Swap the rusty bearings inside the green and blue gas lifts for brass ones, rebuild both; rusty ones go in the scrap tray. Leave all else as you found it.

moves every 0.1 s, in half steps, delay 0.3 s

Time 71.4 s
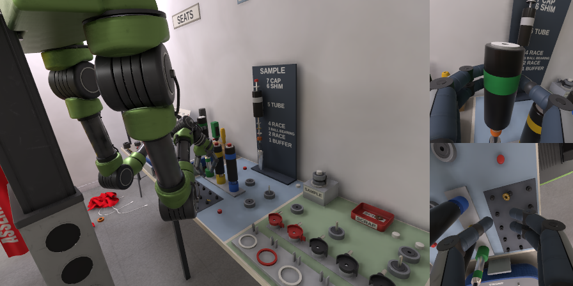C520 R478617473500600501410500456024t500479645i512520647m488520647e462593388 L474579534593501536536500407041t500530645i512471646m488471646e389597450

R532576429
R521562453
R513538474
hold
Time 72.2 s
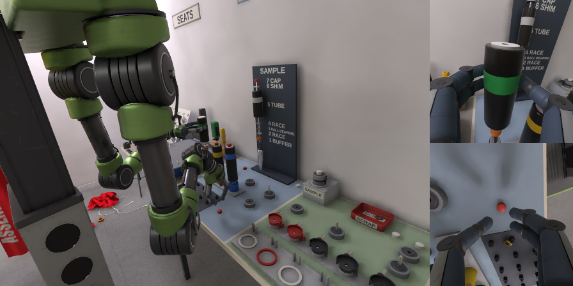C520 R486637453500600500411500455024t500479645i512520647m488520647e462597361 L474579534593501536536500407041t500530645i512471646m488471646e389597450

R498508498t500501500i500499500m500498500 L501502496
R498524498t500505499i500496499m500495499 L503514496
R499538496t500501500i500499500m500498500 L505528497
R499550496t500505499i500496499m500496499 L503538496
R499548496t500501500i500499500m500499500 L500542498
R501544496t500500501m500501500 L498544498
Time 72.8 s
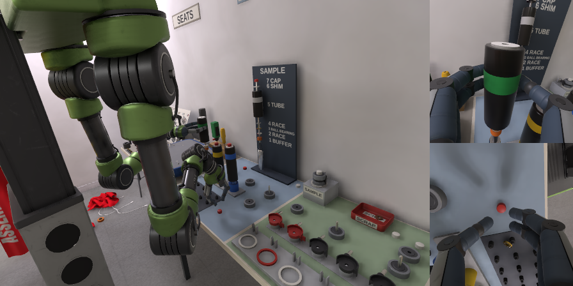C520 R486639453500600500411500455021t500480645i512519646m488518647e462597361 L474580534593501536536501407041t500530645i512471646m488471646e389597450

R500532498 L498550498
L499560496
L499574496
L499588496
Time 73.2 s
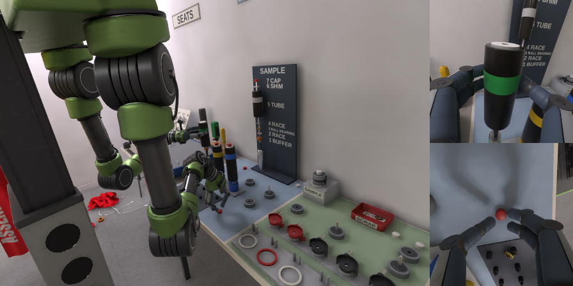C520 R486646453500600499411500455017t500482645i512517646m488516646e462597360 L475587534593501536536501407041t500530645i512471646m488471646e389597449

L498596498
L498592498
L498578498
L498558498
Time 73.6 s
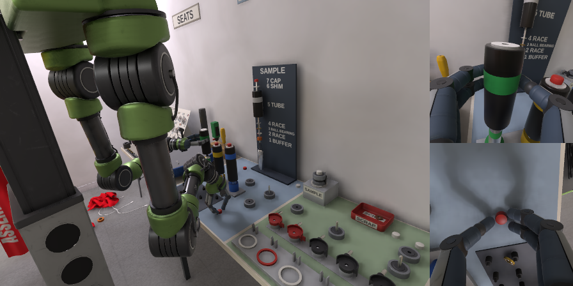C520 R486649453500600499411500455019t500482646i512517646m488517647e462597360 L475598534593501536536500407041t500530645i512471646m488471646e389597448

L498542498
L498530498
L498522498
hold
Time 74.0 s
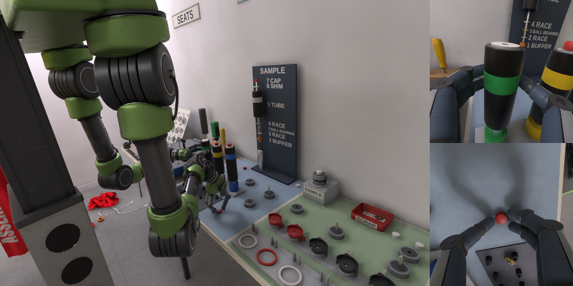C520 R486649453500600500411500455019t500482646i512517646m488517647e462597360 L474612534593501536536500407041t500530645i512471646m488471646e389597449

hold
hold
hold
Rt500506500i500496501m500495500
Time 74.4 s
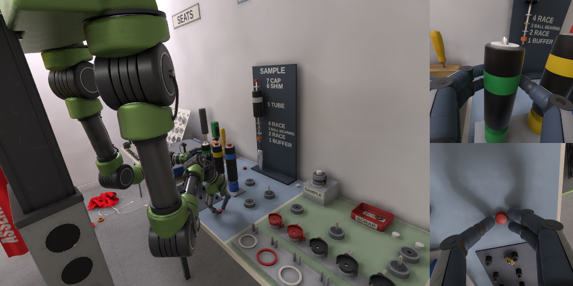C520 R486649453500600500411500455019t500482646i512517646m488517647e462597360 L474617534593501536536500407041t500530645i512471646m488471646e389597450

hold
Rt500506500i500495500m500495500
R498498498t500506500i500494500m500495500
Rt500506500i500494500m500495500
Rt500501500i500494500m500495500
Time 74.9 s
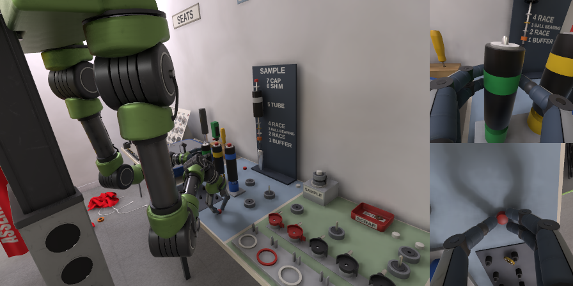C520 R486649453500600500411500455010t500486646i512514647m488514647e462597360 L474617534593501536536500407041t500530645i512471646m488471646e389597450

Rt500500499i500493499m500499499
Rt500508497i500495498m500496498
Rt500510496
Rm500496499
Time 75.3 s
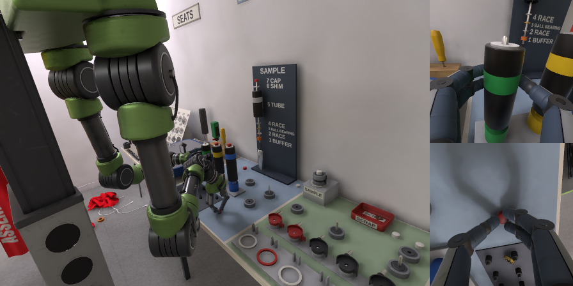C520 R486648453500600500411500455005t500488647i512510648m488510647e462597360 L474617534593501536536500407041t500530645i512471646m488471646e389597450

Rt500507497i500495497m500495498
Rt500504498m500493497
Rt500505498m500494498
R500496498
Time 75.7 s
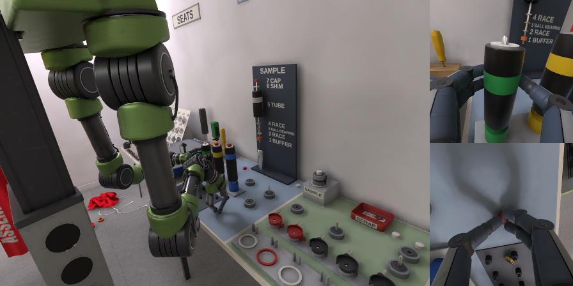C520 R486648453500600500411500455001t500492645i512510648m488511647e462597360 L474617534593501536536500407041t500530645i512471646m488471646e389597450

R500490498
R500480498
R498468498
R498454498t500507497i500493497m500493497
R495438507
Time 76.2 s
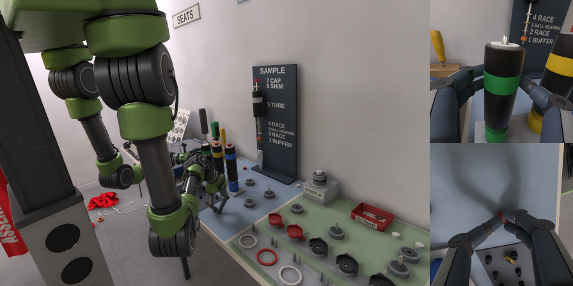C520 R486648453500600500411500455001t500492645i512510647m488511647e462597360 L474617534593501536536500407041t500530645i512471646m488471646e389597450

R489420522t500509497i500492497m500492497
R481406545
R472398568t500510496i500490496m500491496
R467400587500502500500
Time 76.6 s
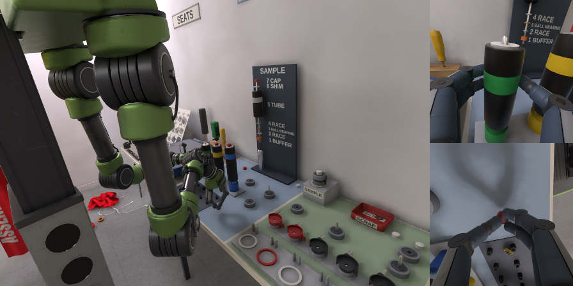C520 R486642453500600500411500455001t500492645i512510647m488511647e462597360 L474617534593501536536500407041t500530645i512471646m488471646e389597450

R464404601t500511494i500489495m500489495
R465408607
R468412610500502502500t500513493i500488494m500488494
R470414612500504502500
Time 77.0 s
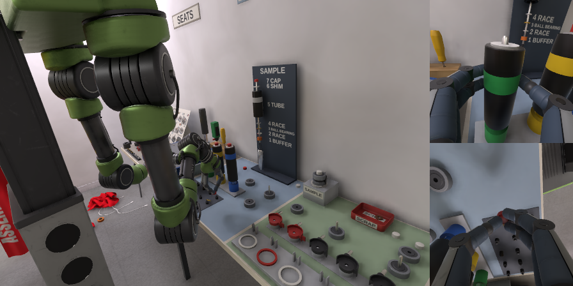C520 R483629461501600500411500455001t500493645i512510647m488511647e462596372 L474617534593501536536500407041t500530645i512471646m488471646e389597450

R473416615
R477418618502504500500
R480420620
R484422621 Lt500460481
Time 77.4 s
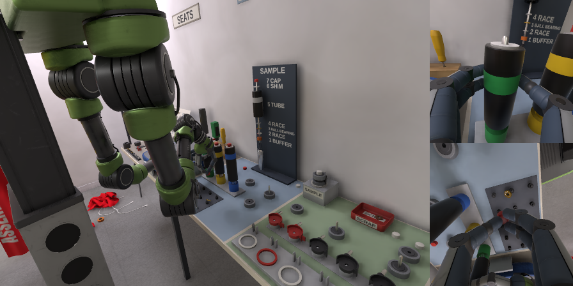C520 R477613481500600499410500457001t500493645i512510647m488511647e462591394 L474617534593501536536500407041t500530645i512471646m488471646e389597450

R488424622502502500500
R494426623
R498430626502502500500
R504438623
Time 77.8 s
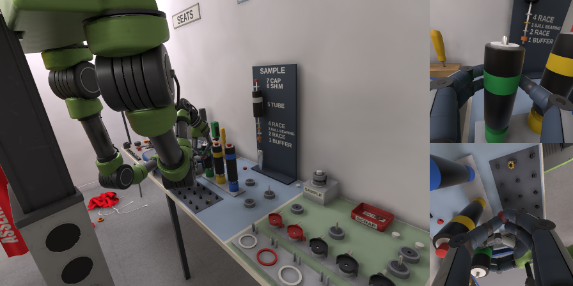C520 R474600500500600499409500458001t500493644i512510647m488511647e460580414 L474617534593501536536500407041t500530645i512471646m488471646e389597450

R512450614502502498500
R514470593
R512496562
R508512532502500500500
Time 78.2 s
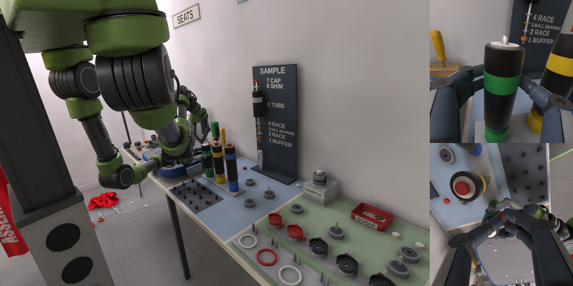C520 R473589521500600499409499459001t500493644i512511647m488511647e459562433 L474617534593501536536500407041t500530645i512471646m488471646e389597450

R506514511
hold
hold
hold
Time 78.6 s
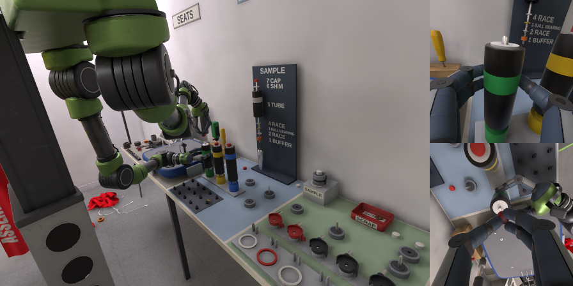C520 R475587534500600499408500460001t500493644i512511647m488511647e460549442 L474617534593501536536500407041t500530645i512471646m488471646e389597450

hold
R499518496t500516492i500484493m500484493
R501536494t500527483i500475487m500475487
R501550494t500528482i500475486
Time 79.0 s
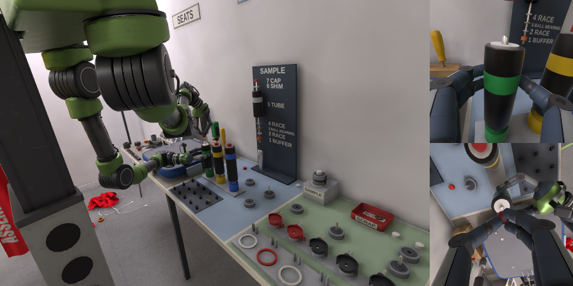C520 R475588535500600500409500460001t500493644i512511647m488511647e460548442 L474617534593501536536500407041t500530645i512471646m488471646e389597450

R501550494t500528481i500476486m500474486
R501544496t500529481i500475486m500473486
R501538496t500529480m500472485
R501532496t500526484i500477488m500475487
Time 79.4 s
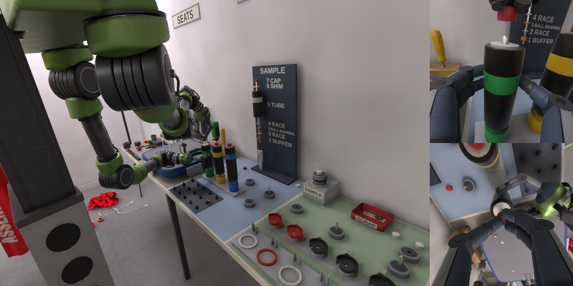C520 R475593534500600500409500460000t500493644i512509647m488512647e460550441 L474617534593501536536500407041t500530645i512471646m488471646e389597450

R499528496
R499530494t500529481i500475486m500473485
Rt500532478i500472484m500470483
Rt500532477
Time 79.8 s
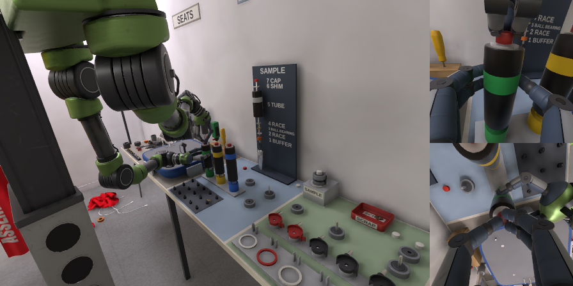C520 R475598534500600500408500460000t500493644i512509647m488512647e460550441 L474617534593501536536500407041t500529645i512471646m488471646e389597450

Rt500533476i500471483m500469482
hold
Rt500534474i500470482m500468481
R499524494
R499516496
R499508496
R499500496
R499496494
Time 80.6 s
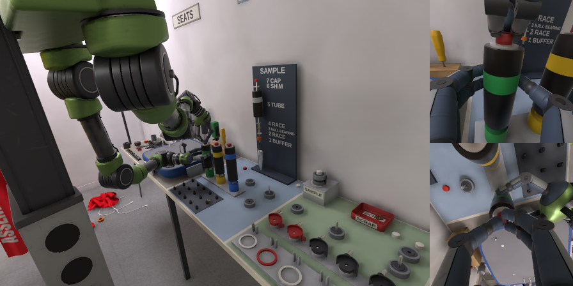C520 R475598534500600501408500460000t500493644i512509647m488511647e461550441 L474617534593501536536500407041t500529644i512471646m488471646e389596450

hold
hold
Rt500531478i500473484m500471484
Rt500527483i500477488m500475487
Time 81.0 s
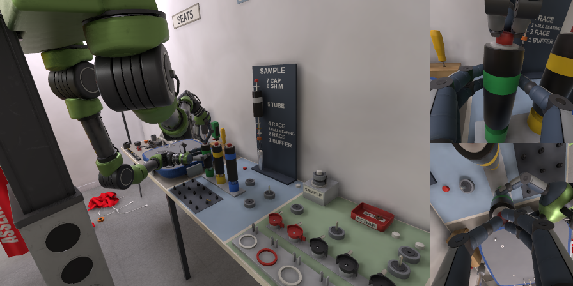C520 R475598534500600500408500460000t500493644i512509647m488511647e461550441 L474617534593501536536500407041t500529644i512471646m488471646e389597450

Rt500526484i500478488
R500496498m500476488 Lt500469488i500525492m500525492
Rt500515490i500487492m500485492 L501498496t500489497i500509498m500509498
R500498498t500495498i500505498m500503497 Lt500501500i500499500m500499500
Rt500480501i500518500m500515499 Lt500502500i500498500m500498500
R501494496t500477502i500521501m500518500 Lt500503500i500497500m500497500
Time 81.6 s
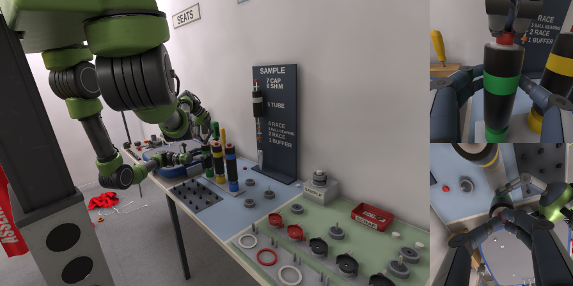C520 R475598534500600500409500460000t500493644i512509647m488511647e460551441 L474617534593501536536500407042t500529645i512471646m488471646e389597450

R499484494 Lt500503500i500497500m500497500
R499472496t500493501i500507501m500506501 Lt500512500i500489500m500489500
R499454496i500501500
R500444498
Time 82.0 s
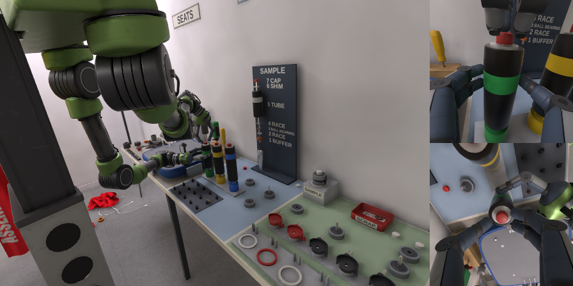C520 R475598534500600500409500460033t500474645i512525647m488525646e460551441 L474617534593501536536500407048t500533645i512467646m488468646e389597450

R501446496 Lt500503500
R501454496
R501470496 Lt500500501
hold
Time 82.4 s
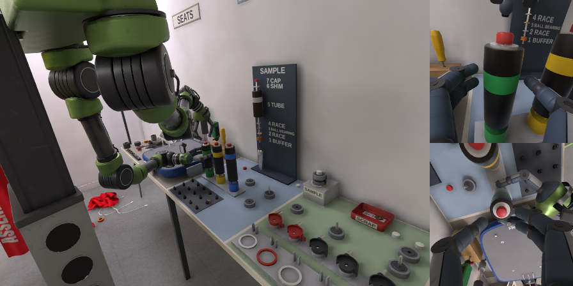C520 R475591534500600500409500460040t500471646i512528647m488528647e460550441 L474617534593501536536500407069t500544645i512458646m488458646e389597450

hold
hold
hold
Rt500498501i500502501m500502501
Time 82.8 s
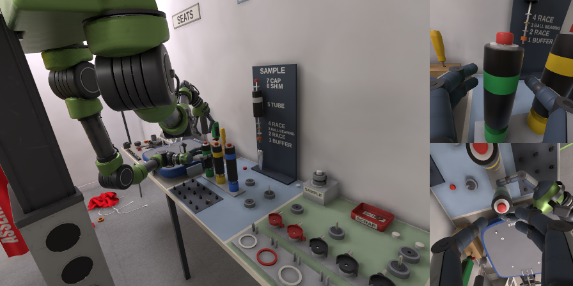C520 R475586534500600500409500460040t500471646i512528647m488528647e460548442 L474617534593501536536500407070t500544646i512457646m488457646e389597450

Rt500487503i500513503m500513503
Rt500472503i500529503m500528503
Rt500463500i500538500m500535500
Rt500468497i500533497m500533497
Rt500480496m500521496
hold
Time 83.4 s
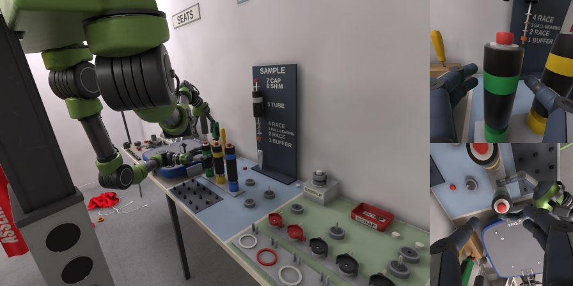C520 R475586534500600500409500460066t500458649i512541650m488541650e460548442 L474617534593501536536500407069t500544646i512457646m488457646e389597450

hold
hold
R504482489t500508500i500492500m500492500 L482498490
R510466480500498500500t500512500i500488500m500488500 L459498482
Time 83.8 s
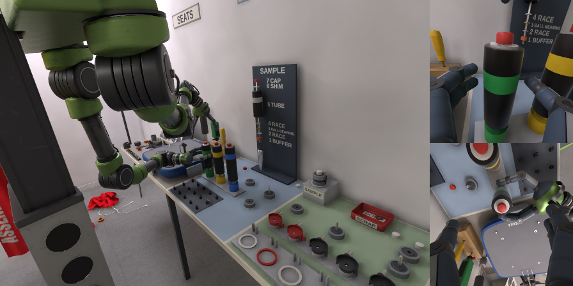C520 R475586534500600500409500460126t500425646i512573647m488574647e460548442 L474617534593501536536500407069t500544646i512457646m488457646e389597450

R527450456500496498500t500511500i500490499m500489500 L430498472
R544444433500490498500t500510499i500491499m500490499 L414496461
R558446412500486498500t500511499i500490499m500490499 L424494452500502498500
R567452399500482498500t500511500i500489500m500489500 L448490441
R572462392500482498500t500512500i500488500m500488500 L492484425500506498500
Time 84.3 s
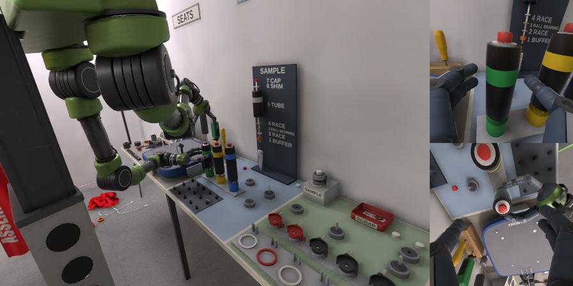C520 R477583532500600500409500459109t500436646i512562647m488563647e461550441 L469617532593501536536500407069t500544646i512457646m488457646e388597447

R575470388500480498500t500513496i500488497m500488496 L530480410500508500500
R575480388500480498500t500512492i500488493m500488492 L559474397500510500500
R575488388500482498500t500513485i500487486m500487485 L574472390500510500500
R570504393500486498500t500511488i500488487m500488488 L579470387500510498500
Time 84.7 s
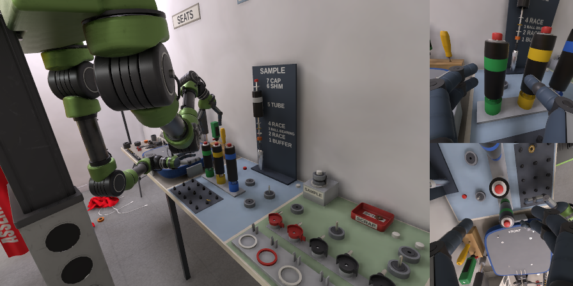C520 R487575518501600501413502451084t500449646i512550647m488550647e466562433 L460616523594501535535500406069t500544646i512457646m488457646e385597437

R562516404500490498500t500511492i500490491m500490492 L580470385500512498500
R544530429t500510497i500490496m500490497 L579470387500512498500
R529536457t500510499i500490499m500488499 L576472395500510498500
R512530480t500503498i500498499m500498499 L569478418500508498500
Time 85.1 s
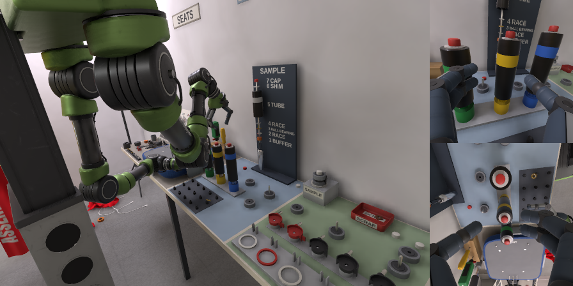C520 R499572500502600502418503443049t500466632i512532634m488532633e472572423 L470612507595501531531500405069t500544646i512457646m488457646e381596427

Rt500512494i500492497m500492497 L558484444
Rt500505500i500495500m500496500 L538490471500504500500
R500500498t500503502i500496501 L519494485
Rt500500501i500499500m500499500
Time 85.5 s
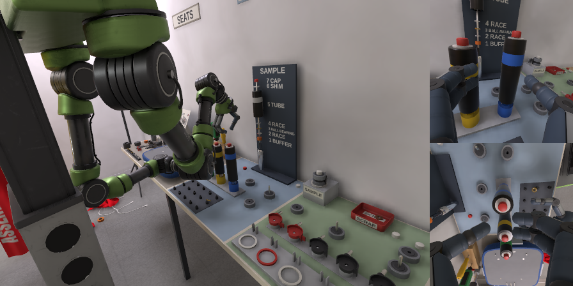C520 R505578491503600502420503441028t500477629i512522630m488521630e475578415 L483607490597500525525500403069t500544646i512457646m488457646e374595424

Rt500511494i500492496m500491496 L501498496
Rt500503499i500498500m500498500
Rt500506498i500495499m500495499
R500502498t500494505i500503503m500504503 L512500502t500499500i500501501m500501501
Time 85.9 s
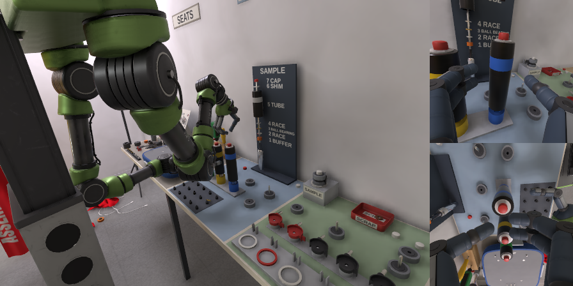C520 R505578492503600502420503441019t500482629i512518630m488517630e475578415 L488606487597500524524500403069t500544646i512457646m488457646e374595425

R500510500t500494503 L531500506t500488499i500509500m500509500
R500516500t500494503 L553500510t500497500i500504500m500504500
R500520498 L568502515t500489498i500509499m500509499
R500518498 L572500516t500502500i500499500m500499500
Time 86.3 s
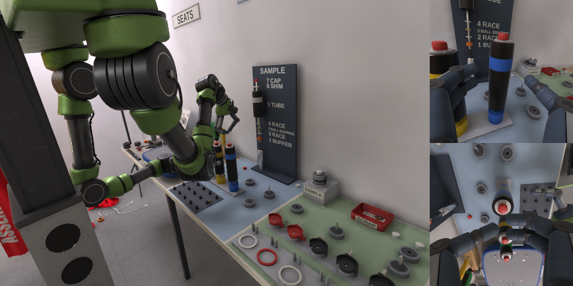C520 R505578491503600502420503441008t500488627i512514629m488513629e475578415 L488606487597500524524500403069t500544646i512457646m488457646e374595426

L567500513i500499500m500499500
L551498508
L530498504
hold
